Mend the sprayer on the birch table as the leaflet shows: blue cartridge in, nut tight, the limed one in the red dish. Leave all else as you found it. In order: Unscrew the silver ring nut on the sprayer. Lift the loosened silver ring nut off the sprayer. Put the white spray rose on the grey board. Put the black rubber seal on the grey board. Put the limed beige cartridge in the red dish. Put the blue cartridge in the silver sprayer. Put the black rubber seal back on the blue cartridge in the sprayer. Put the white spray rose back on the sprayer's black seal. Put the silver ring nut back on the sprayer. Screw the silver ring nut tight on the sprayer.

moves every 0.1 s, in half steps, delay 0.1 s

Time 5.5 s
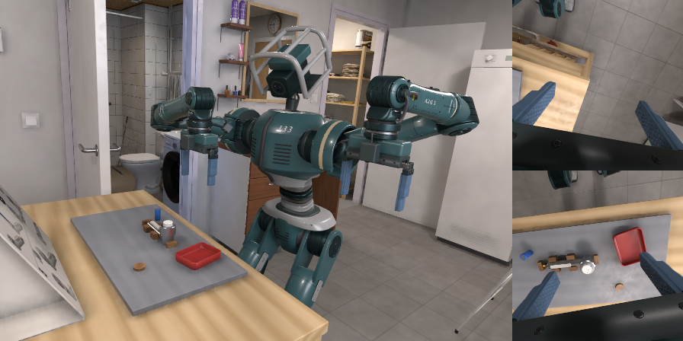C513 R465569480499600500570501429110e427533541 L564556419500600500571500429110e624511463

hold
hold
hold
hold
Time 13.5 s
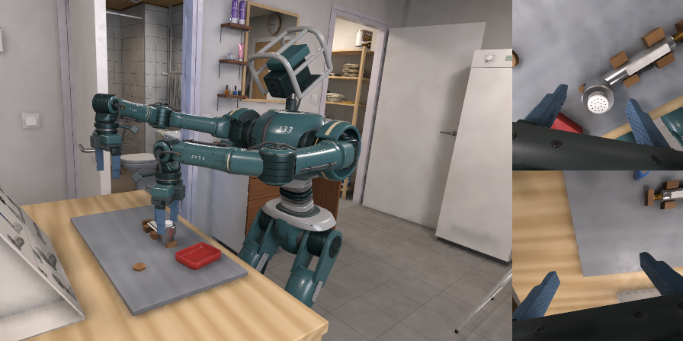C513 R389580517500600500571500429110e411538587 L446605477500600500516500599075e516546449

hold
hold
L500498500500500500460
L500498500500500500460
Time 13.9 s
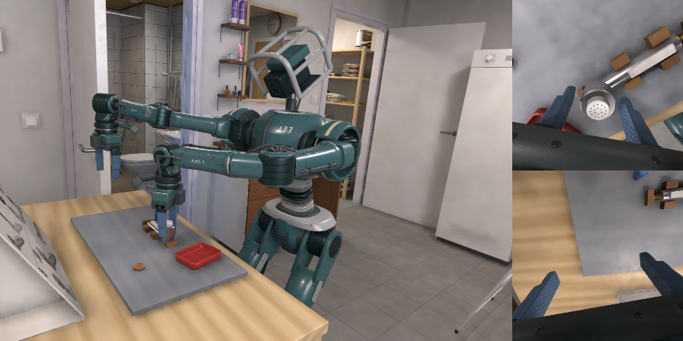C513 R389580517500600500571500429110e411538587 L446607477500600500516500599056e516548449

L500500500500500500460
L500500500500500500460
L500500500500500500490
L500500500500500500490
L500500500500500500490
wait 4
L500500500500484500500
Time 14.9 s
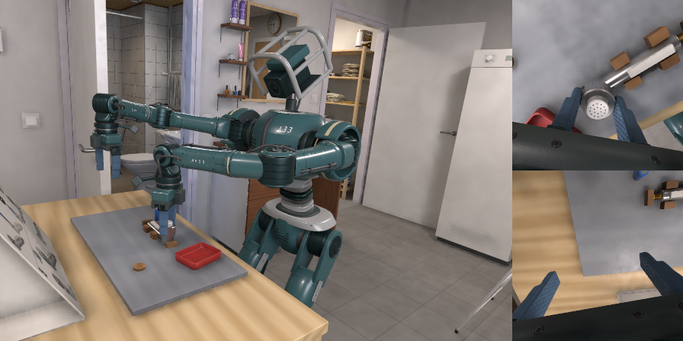C513 R389580517500600500571500429110e411538587 L446606477500600500516500599042e516548449

L500500500500464500500
L498500499500432500500
L498500499500402500500
L498500499500386500500e500500500
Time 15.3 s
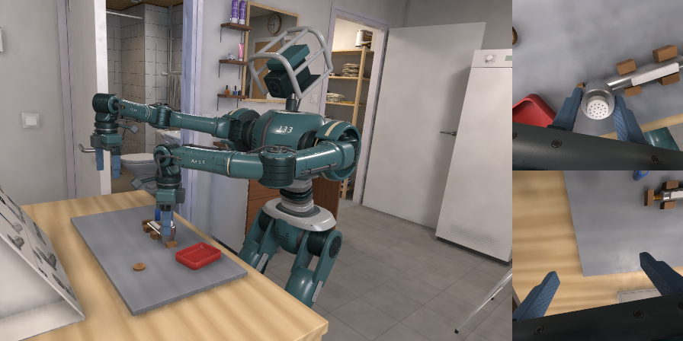C513 R389580517500600500571500429110e411538587 L447606477500600500482500598042e516548449

L498500499500384500500
L498500499500386500500
L500500500498386499500e500498500
L500500500498384499500
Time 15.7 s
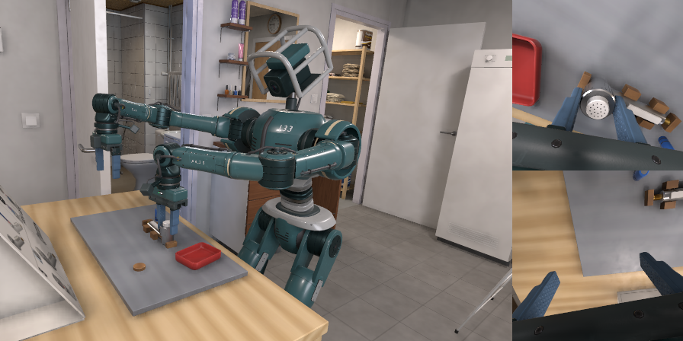C513 R389580517500600500571500429110e411537587 L446606477500600500415500552042e517549449

L500500500500386500500
L500500500500386500500
L500500500500386497500e498500503
L500500500500386497500
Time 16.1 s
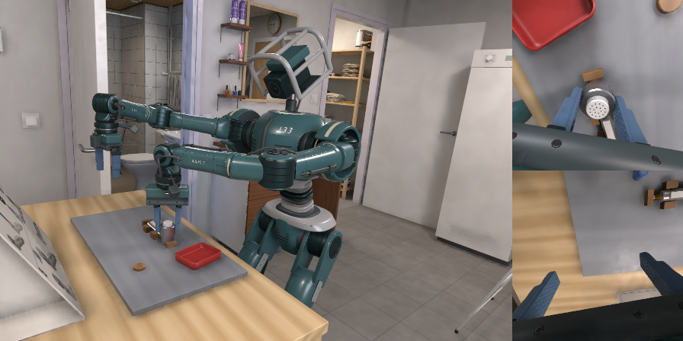C513 R389580517500600500571500429110e411538587 L446606477499600500404499473042e517549449

L500500500500384500500
R500502500 L500502500500384500500e501500498
L500500500501386498500
L500502500501386498500
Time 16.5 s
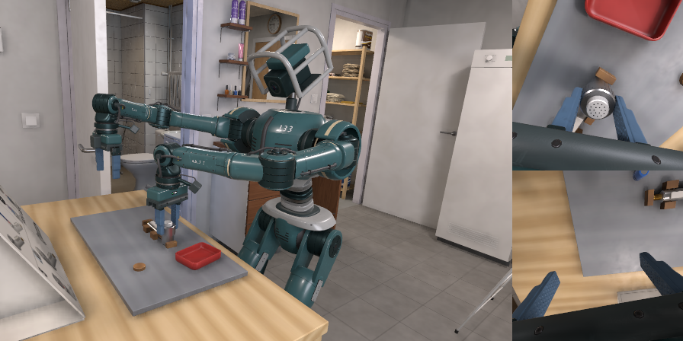C513 R389580517500600500571500429110e411538587 L446606477500600500455500411042e517549449

L500502500500386500500
L500502500500386500500e500502500
L500502500500386500500
L500502500501384498500
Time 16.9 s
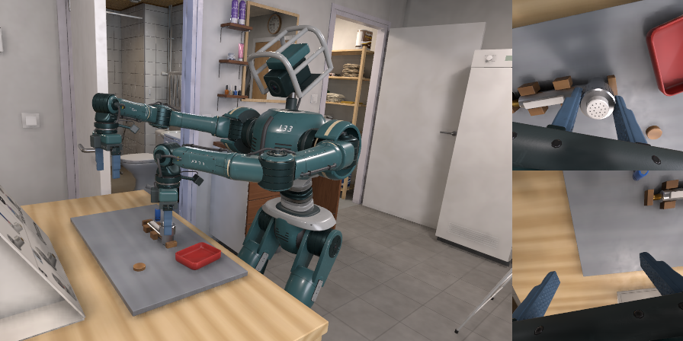C513 R389580517500600500571500429110e411537587 L446606477500600500535500406042e517550449

L500502500501386498500e500502500
L500502500500386500500
L500502500500388500500
L500502500500404500500
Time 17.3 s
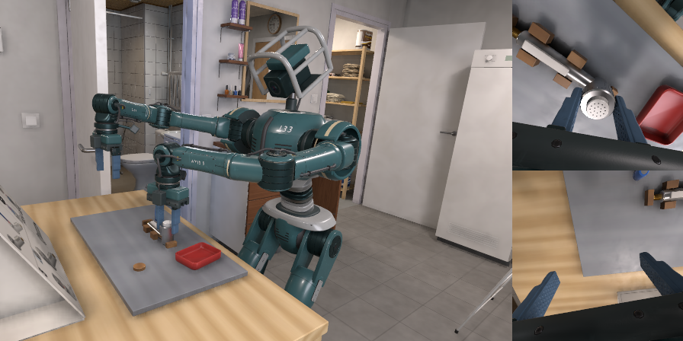C513 R389580517500600500571500429110e411538587 L446606477500600499593500463042e516550449

L500502500500426500514e500502500
L500502500502456501510
hold
hold
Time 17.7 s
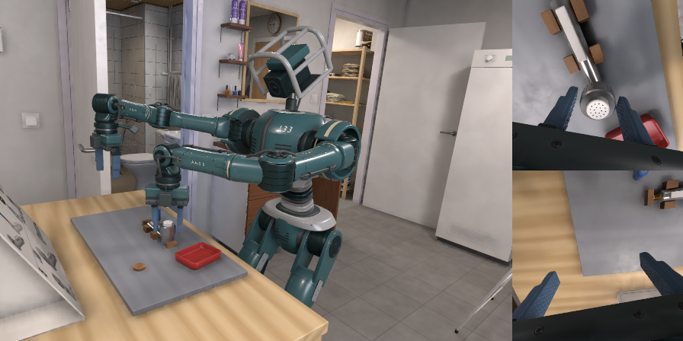C513 R389580517500600500571500429110e411538587 L446606477500600500600500507052e517551449

L500498500500506500500
L500500500500530500500
L500500500500560500500
L500500500500588500500e500494500
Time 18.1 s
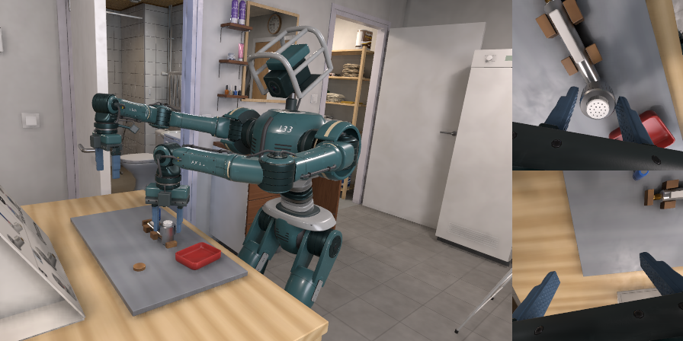C513 R389580517500600500571500429110e411538587 L446606477500600500600500493052e517551449

L500500500500606500500
L500500500500612500500
L500500500500614500500
L500500500500614500500e500494500
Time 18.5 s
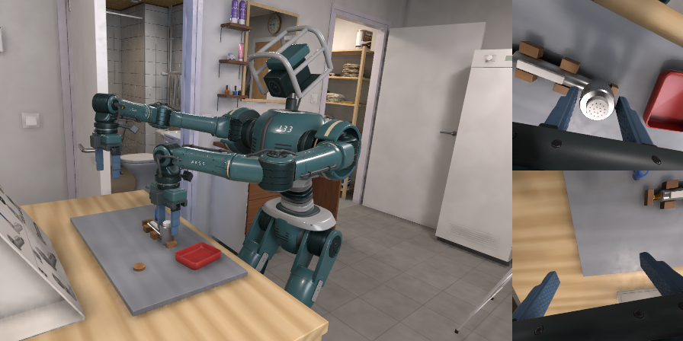C513 R389580517500600500571500429110e411538587 L446606477500600500567500426052e517551449

L499500502502616501500
L499500502502616501500
L500500500500614500500e500494500
L501500498500614500500
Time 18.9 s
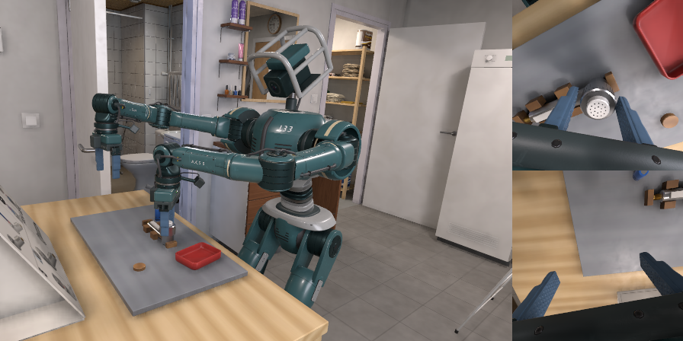C513 R389580517500600500571500429110e411538587 L446606477500600501490501400052e517550449

L500498500500614500500
L500500500500614500500
L500500500502614501500e501492498
L500500500502614501500
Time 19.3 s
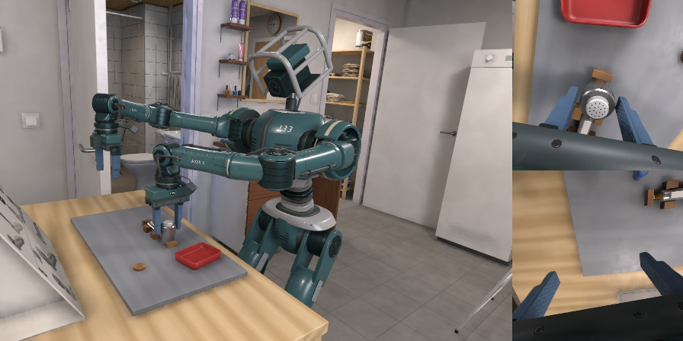C513 R389580517500600500571500429110e411538587 L446606477500600500420500440052e516550449

L498500499499616502500
L500500500499616502500
L500500500500614500500
L500500500500614500500e500494500
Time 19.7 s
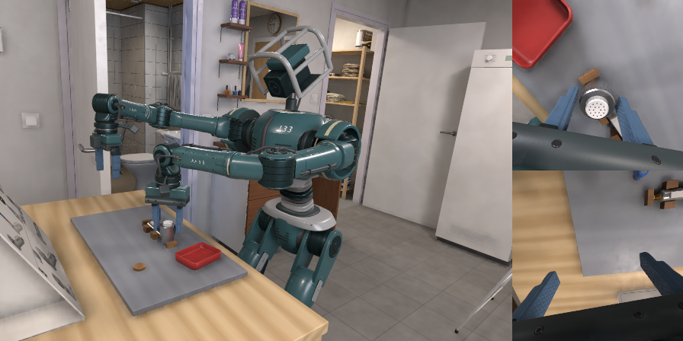C513 R389580517500600500571500429110e411538587 L446606477500600500402500519052e516549449

L500500500500614500500
L500500500502616501500
L500500500502612501500
L500500500500598500500e500494500
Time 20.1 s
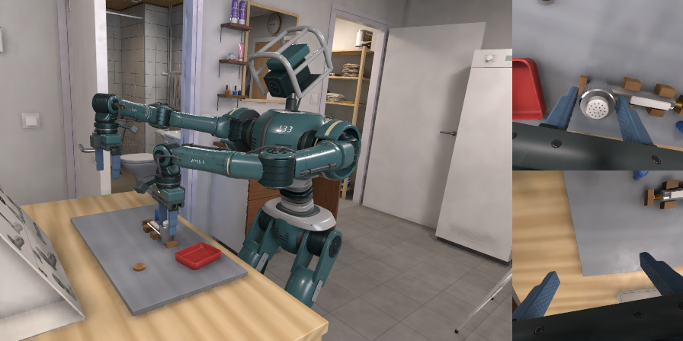C513 R389580517500600500571500429110e411538587 L446606477500600500449500586052e516549449

L500500500500578500500
L500500500500546500500
L500500500
hold
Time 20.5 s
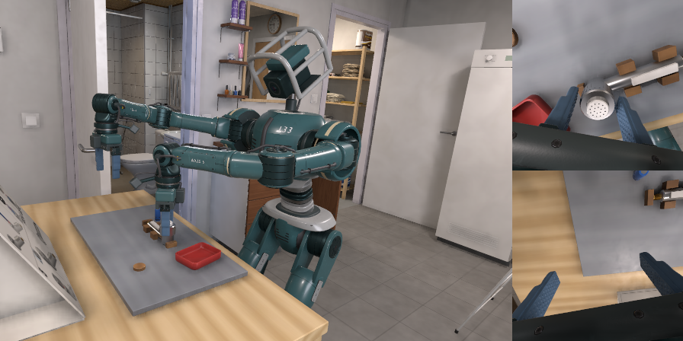C513 R389580517500600500571500429110e411538587 L446606477500600500493500600052e516548449

L500500500500500500460
L500500500500500500460
L500500500500500500460
L500500500500500500460
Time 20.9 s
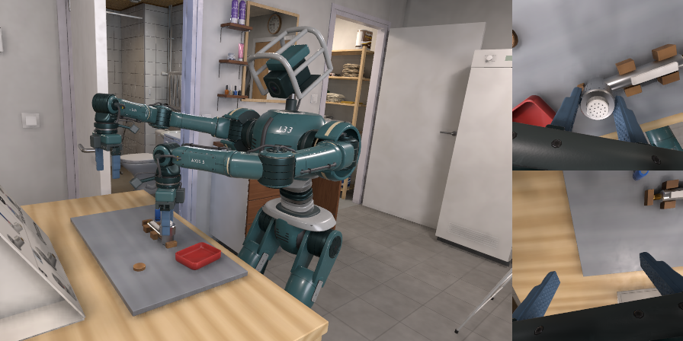C513 R389580517500600500571500429110e411538587 L446606477500600500493500600043e516548449

L500500500500500500490
L500500500500500500490
L500500500500500500490
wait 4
L500500500500480500500
L500500500500456500500
L500500500500424500500
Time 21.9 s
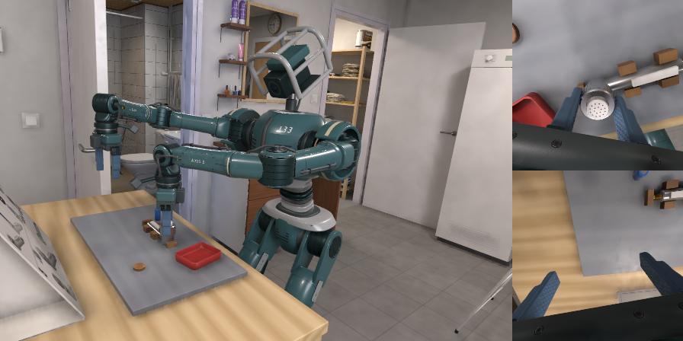C513 R389580517500600500571500429110e411538587 L446606477500600500484500599043e516548449

L500500500500400500500e500500500
L500500500500388500500
L500500500500386500500
L500500500500384500500e497496500
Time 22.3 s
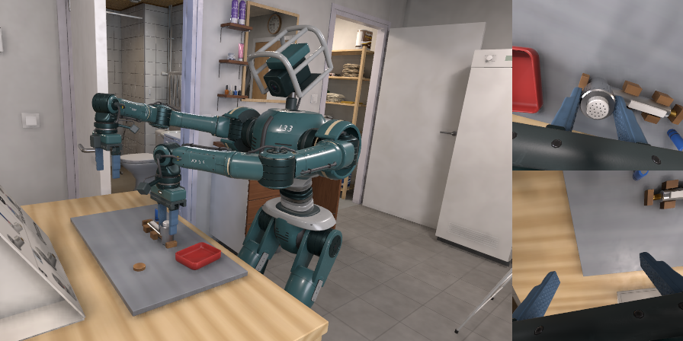C513 R389580517500600500571500429110e411537587 L446606477500600500423500564043e517549449

L500500500500384500500
L500500500498384499500
L500500500501384498500
L500500500501384498500
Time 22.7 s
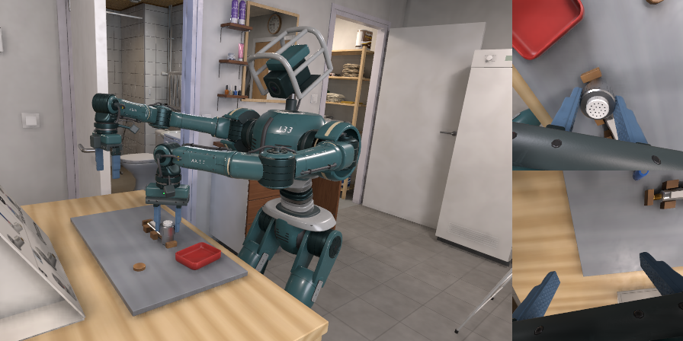C513 R389580517500600500571500429110e411538587 L446606477500600500401500486043e517549449

L500500500498384499500e499498502
L500500500498384499500
L500500500500386500500
L500500500500386500500e500502500
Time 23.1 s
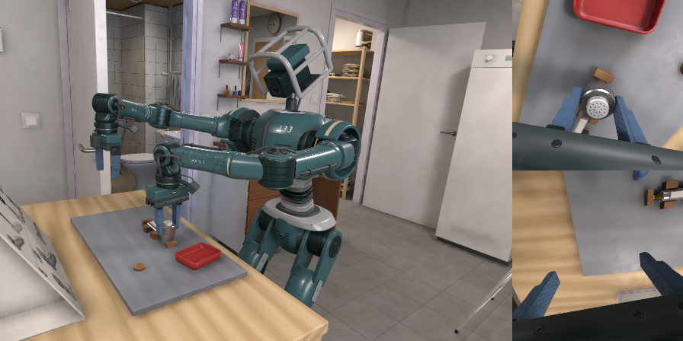C513 R389580517500600500571500429110e411538587 L446606477500600500445500417043e517549449

L500500500501386498500
L500500500501384498500
L500500500500384500500e500502500
L500500500500386500500
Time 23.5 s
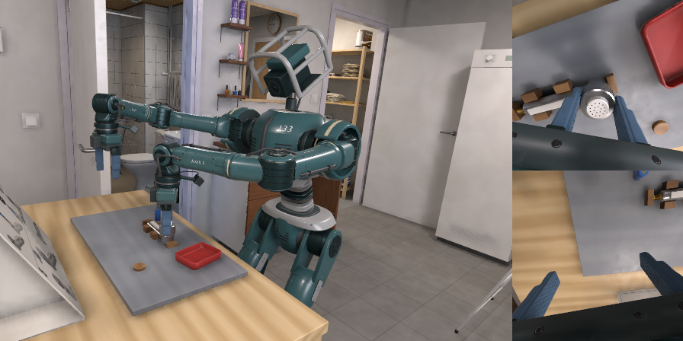C513 R389580517500600500571500429110e411538587 L446606477500600500524500403043e516550449

L500500500500386500500e501496498
L500500500500384500500
L500500500500386500500
L500500500500386500500
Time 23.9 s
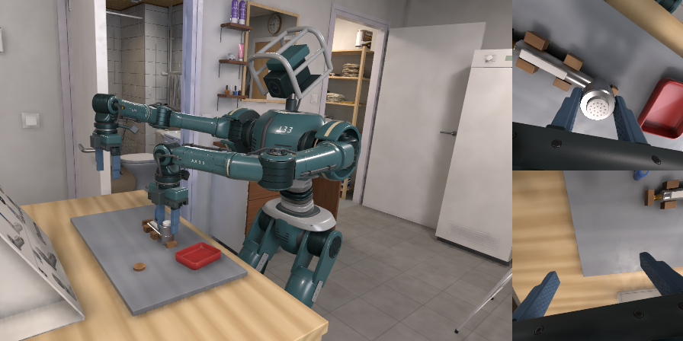C513 R389580517500600500571500429110e411538587 L446606477500600500588500452043e516550449

L500500500500388500500e500500500
L500500500500412500500
L500500500500438500515
L500500500500466500509
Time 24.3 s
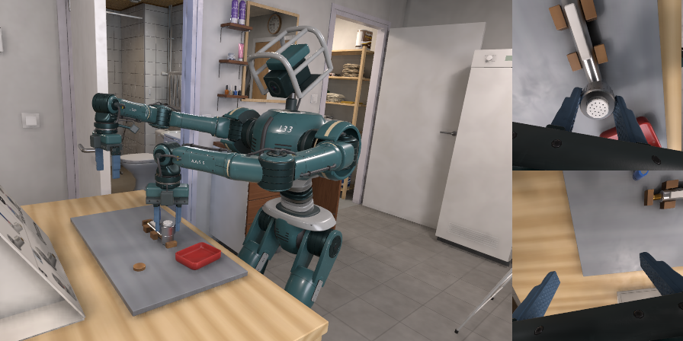C513 R389580517500600500571500429110e411538587 L446606477500600500598500521043e516550449

hold
hold
L500500500502506501500
L500500500502530501500
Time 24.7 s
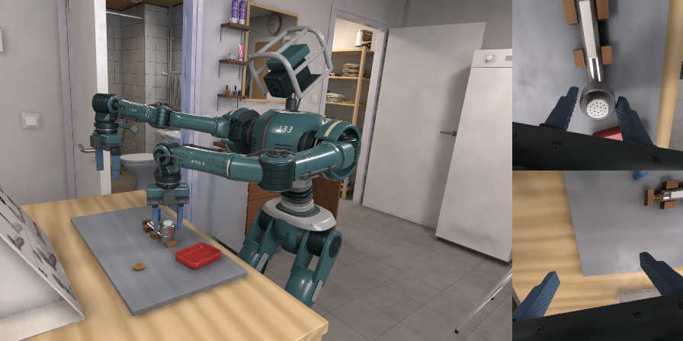C513 R389580517500600500571500429110e411538587 L446606477500600500595500530052e516551449

L500500500500560500500
L500500500500588500500
L500500500500606500500e500496500
L500500500500614500500
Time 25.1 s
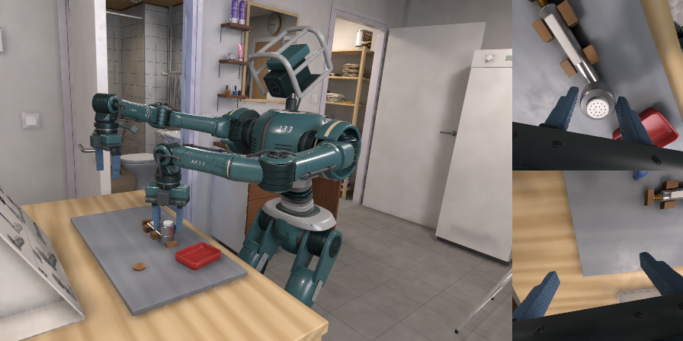C513 R389580517500600500571500429110e411538587 L446606477500600500598500482052e517551449

L500500500500614500500
L500500500500614500500e500496500
L498500499500616500500
L500500500502616501500e497492500
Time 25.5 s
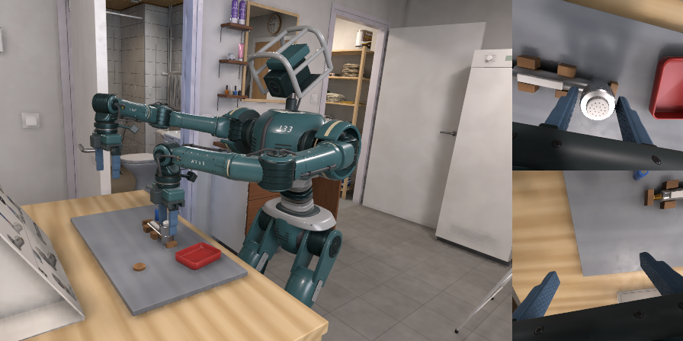C513 R389580517500600500571500429110e411538587 L446606477500600500553500415052e517550449

L500502500502614501500
L500500500500614500500
L500500500500614500500
L499500502500614500500e499496502
